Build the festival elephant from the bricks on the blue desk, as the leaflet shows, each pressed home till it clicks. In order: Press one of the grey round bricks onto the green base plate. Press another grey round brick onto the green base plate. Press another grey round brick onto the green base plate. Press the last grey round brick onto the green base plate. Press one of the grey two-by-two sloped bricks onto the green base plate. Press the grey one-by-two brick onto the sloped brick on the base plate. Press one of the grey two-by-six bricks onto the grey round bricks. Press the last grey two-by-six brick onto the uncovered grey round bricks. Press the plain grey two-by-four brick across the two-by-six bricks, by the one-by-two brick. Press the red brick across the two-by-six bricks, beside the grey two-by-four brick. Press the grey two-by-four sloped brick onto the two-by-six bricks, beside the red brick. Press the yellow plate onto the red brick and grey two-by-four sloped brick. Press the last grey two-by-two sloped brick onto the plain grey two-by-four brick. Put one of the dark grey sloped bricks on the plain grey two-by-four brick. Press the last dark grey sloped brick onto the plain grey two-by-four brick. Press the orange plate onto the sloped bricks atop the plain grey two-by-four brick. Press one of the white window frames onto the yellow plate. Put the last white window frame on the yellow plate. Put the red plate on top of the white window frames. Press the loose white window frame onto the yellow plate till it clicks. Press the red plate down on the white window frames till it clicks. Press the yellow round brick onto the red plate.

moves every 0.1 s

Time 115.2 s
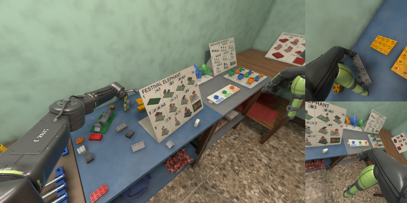C540 R594560320500600500517500599096t515488623i521606624m504606625r487607622l472604602e630552245 L452645411500600500512500401096t515512623i524395625m507394625r490460566l479461560e431573318

hold
hold
Lt500495501i500505501m500505500
hold
Lt500493501i500504500m500505500
Lt500496501i500496499m500501500
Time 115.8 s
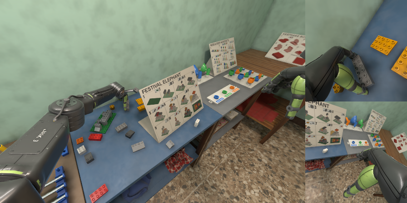C540 R594560320500600500517500599096t515488623i521606624m504606625r487607622l472604602e630552245 L452645411500600500512500401095t515510623i524401626m507399625r490460566l479461560e431573318

Lt500485503i500501500m500505500r500500499l500500499
Lt501475504i499507502m500510501r500500497l500500497
L499494498t501473502i499514503m500513500l501500497
L499485498t501476502r500500497
L495475495500501500500i499515503m500514500r500500497l501499498
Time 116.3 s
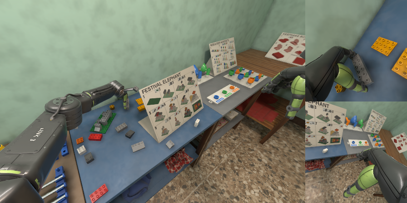C540 R594560320500600500517500599096t515488623i521606624m504606625r487607622l472604602e630552245 L452641411500600500512500401091t515505625i524398626m507400625r490460562l479461556e430572318

L488469489500504500500l501500498e469476495
L478470480500507500500i499514503m499512501r500500497l500500498e455475488
L469477471500509500500t500477502i499513503l500500498
L463483466500510500500i499512503r500499497l500500498
L462486464500511500500i500513503l500499498
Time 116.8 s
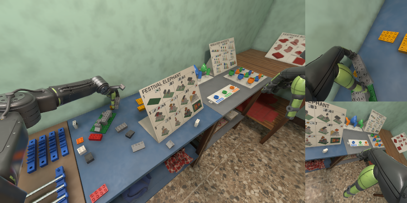C540 R594560320500600500517500599096t515488623i521606624m504606625r487607622l472604602e630552245 L438629398499600501497501400091t515506625i523399626m506401626r490459558l479460553e405561310

L463487465499512500500t501475502r500499498l500499498
L463488464499512499500
L466493467499511499500m500511500r499499499l500499499
L471503472500509500500
L479512480500506500500
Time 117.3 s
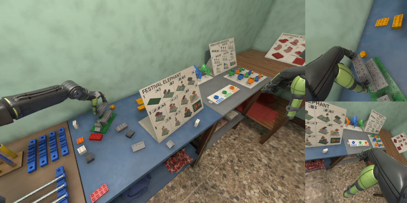C540 R594560321500600500517500599096t515488623i521606624m504606625r487607622l472604602e630552245 L421627382500600501479501402091t515506624i524400626m506401626r490458557l478458551e385559293

L489516489499503500500r500499499
L497512496
hold
L500500499
hold
hold
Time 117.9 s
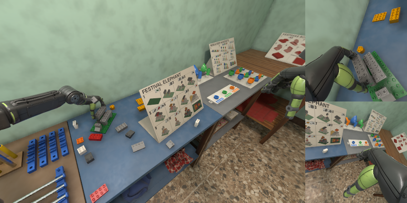C540 R594560321500600500517500599096t515488623i521606624m504606625r487607622l472604602e630552245 L419632380500600500477500403091t515506624i524400626m506401626r490457556l478458551e383561290

hold
hold
L501499500
hold
hold
hold
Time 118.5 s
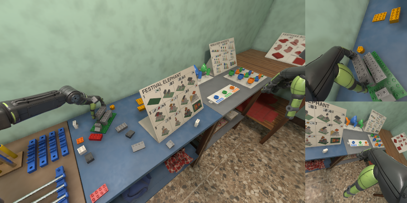C540 R594560321500600500517500599096t515488623i521606624m504606625r487607622l472604602e630552245 L419632380500600500477500403091t515506624i524400626m506401626r490457556l478458551e384561291

L499499498500500497500e500497501
L498499498500499495500
L498500498
L500503498t501476502i499513503m500511500
L501505499
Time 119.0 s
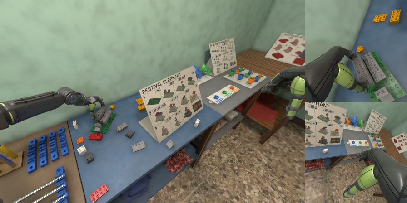C540 R594560321500600500517500599096t515488623i521606624m504606625r487607622l472604602e630552245 L419632380504600500478501402091t515506624i524400626m506401626r490457556l478458551e383561290

L501506499
L502505499
L502504499
L501504499
L500504499
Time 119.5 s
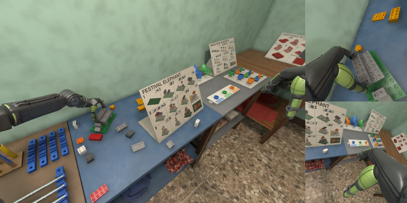C540 R594560321500600500517500599096t515488623i521606624m504606625r487607622l472604602e630552245 L419636380504600500478501402091t515506624i524400626m506401626r490457556l478458551e384562291

L500503499
L500502499
L500502499
L500502499
L500502499
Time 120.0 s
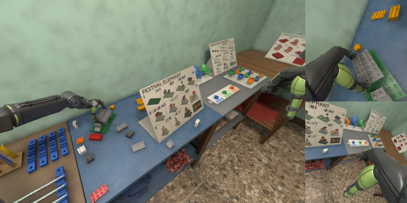C540 R594560321500600500517500599096t515488623i521606624m504606625r487607622l472604602e630552245 L419638380504600500478501402091t515506624i524400626m506401626r490457556l478458551e384563291

hold
L500502499
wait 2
Lt501482502i499509502m500507500
Lt500494501i500503501m500502500
Lt500501500i500499500m500499500
L500501498499500500500t500503500i500498500m500497500
Lt500503499m500495500
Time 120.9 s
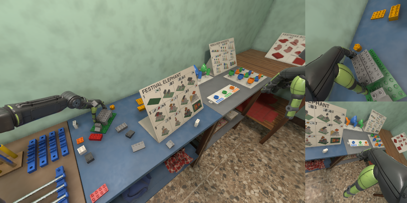C540 R594560321500600500517500599096t515488623i521606624m504606625r487607622l472604602e630552245 L419638380504600499478500402096t515510624i523398626m506399626r490457556l478458551e384563292

hold
Lt500501500
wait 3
Li500501500
hold
Li500501500
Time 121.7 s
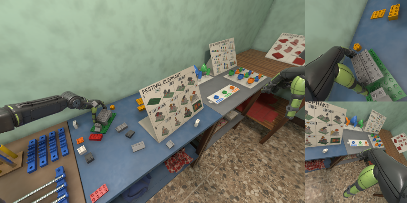C540 R594560321500600500517500599096t515488623i521606624m504606625r487607622l472604602e630552245 L419639380504600499478500402096t514512623i523398625m506396626r490457556l478458551e384563291

hold
hold
L500495499
L500490499
L500486499
L500486499t500501500i500498500m500498500r500500503l501502502
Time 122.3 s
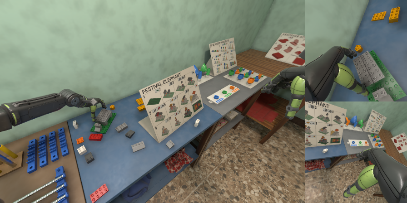C540 R594560321500600500517500599096t515488623i521606624m504606625r487607622l472604602e630552245 L419635380504600499478500402096t514512623i523399625m506396626r490457556l478458551e384562291

L500491499i500497500r500501504l501503503
Li500497499r500502507l500502505
Lt501500500
Li500497499r500500503l500500502
Lt500492502i500503500m500505500r500500504l501500504
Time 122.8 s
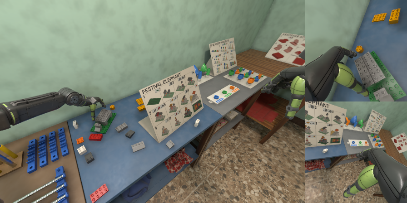C540 R594560321500600500517500599096t515488623i521606624m504606625r487607622l472604602e630552245 L419633380504600499478500402096t515513623i523397625m507394626r490459563l478461556e383561290

L501499500t500486502i500510500m500511500
L502499502t500485501m500511500
L502499503501500501500m500511499
L502499502t500495500i501507499m500511500
L502499502i501510500m500512500
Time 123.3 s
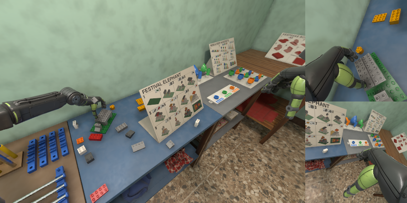C540 R594560321500600500517500599096t515488623i521606624m504606625r487607622l472604602e630552245 L420634381504600500478500402068t515495626i524412626m506412625r490459566l479461560e384562291

L501499502t500498498i500511500m500512500
L501499502500500501500t500492499i500511500m500511500
L502499502t500490500i500505500m500505500
L502499503t500489500i500504500m500503500
L502499503t500494500i500505499m500504499r500500499l500500499
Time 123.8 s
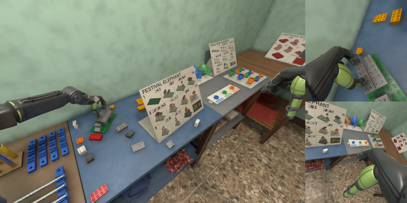C540 R594560321500600500517500599096t515488623i521606624m504606625r487607622l472604602e630552245 L421634383503600499478500402045t515484624i524424626m506424625r490459566l479461560e386562293

L502499502500500501500i500502500m500501500l500499500
L502499502t500495499i500503499m500503499l500500499
L502499502t501487498i499506499m500506499r500500497l500500498
L502499502t500499500i500499500m500499500r500501500l500500501
L502499502501500501500m500497501l500500501
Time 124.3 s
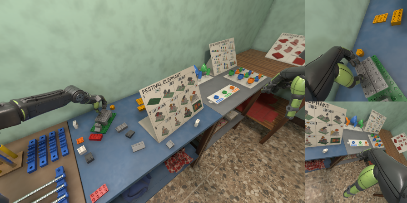C540 R594560321500600500517500599096t515488623i521606624m504606625r487607622l472604602e630552245 L422634385502600499478500402034t516477624i523428625m506428625r490460565l478461559e387562295

L502499502r500500502
L502499502
L501499503
L501499503500500501500
L502499502
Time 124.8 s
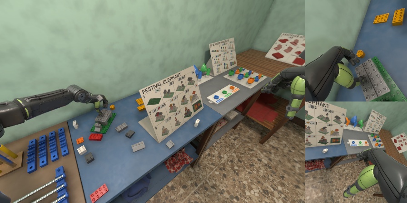C540 R594560321500600500517500599096t515488623i521606624m504606625r487607622l472604602e630552245 L422634387500600500478500402040t515481624i524426625m506426625r490460566l478461560e389562296

L502502501
L500505499
L499508499
L499511499
L500515498
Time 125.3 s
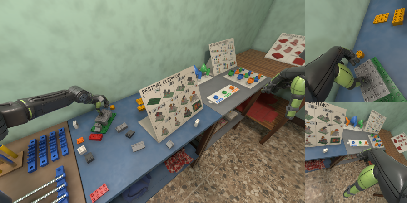C540 R594560321500600500517500599096t515488623i521606624m504606625r487607622l472604602e630553246 L423636388500600500478501402041t515482624i524426625m506426625r490460566l478461560e389564298

L499519498
L498520498
L498520498t501499501
Lt502498501
L497519497t502498502
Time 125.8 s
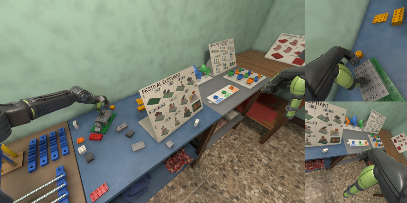C540 R594560321499600500517500599096t515488623i521606624m504606625r487607622l472604602e629553247 L423636389500600500478500402042t513482624i524426625m506426625r490460566l478461560e390564300

L496513497t503498502
L497505497t504498502e497498498
L497497498e496494497
L498490499
L500490499t502500500
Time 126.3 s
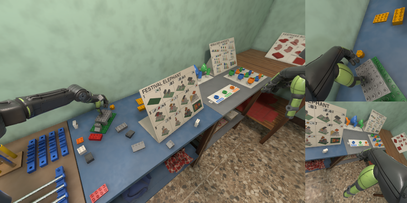C540 R594560321500600500517500599096t515488623i521606624m504606625r487607622l472604602e630552245 L423634387500600499478499402040t517480626i524426625m506426625r490460566l478461560e390562297

L501493498t500501499
Lt499501499
Lt498501499
L500497499t499505499i500495500m500495500
L501490498t499517500i500483500m500483500
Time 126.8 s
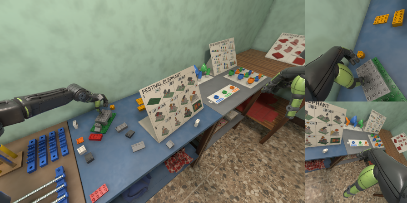C540 R594560321500600500517500599096t515488623i521606624m504606625r487607622l472604602e630552245 L423633387500600500478500402046t515484624i524423625m506422625r490460566l478461560e389561297

L504482496500502500500t500518500i500481500m500481500
L512481489500508500500i500487500m500487500
L521486482500513500500
L527494477500515500500t500502500
L530499476500517500500
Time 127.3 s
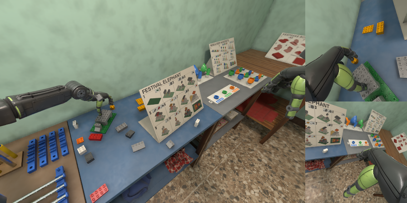C540 R594560321500600500517500599096t515488623i521606624m504606625r487607622l472604602e630552245 L432626379500600500460500409079t515500624i524406625m506406626r490460566l478461560e386559294

L530502476500518500500
L530503475500518500500e499499499
L530503475500517500500
L530503475500517500500
L527507477499516500500
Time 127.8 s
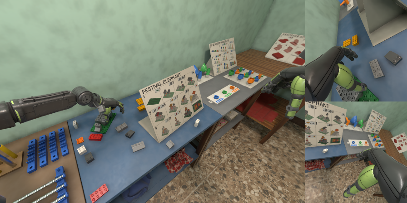C540 R594560321500600500517500599096t515488623i521606624m504606625r487607622l472604602e630552245 L448629366499600501432500426079t515500625i524406625m506406626r490460566l478461560e385560293

L523511481499513499500
L515514488500509499500
L507515494500504500500
L502509497
hold
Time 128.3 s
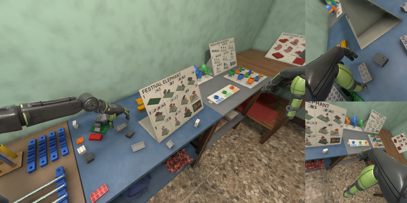C540 R594560321500600500517500599096t515488623i521606624m504606625r487607622l472604602e630552245 L454635362500600500425500434079t515500625i524406625m506406626r490460566l478461560e387563294

hold
hold
L499507499
L498514499500501500500
L498518499
L499517499
